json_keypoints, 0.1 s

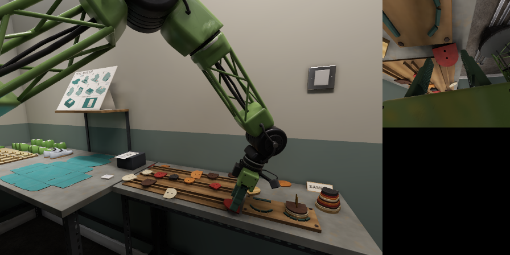R 878 -118 28, -18 32 -93, -78 -62 -6, 63. Base. Camera 461 -479 357, 56 81 -14, 82 -57 -2
{"arm": {"points": [899.5, -155.7, 139.3, 910.3, -92.2, 30.0, 845.5, -143.3, 25.1]}, "base": [0.0, 0.0, 0.000]}

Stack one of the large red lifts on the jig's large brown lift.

{"arm": {"points": [897.2, -152.9, 129.1, 908.3, -89.5, 19.7, 843.4, -140.4, 14.8]}, "base": [0.1, 0.0, 0.000]}
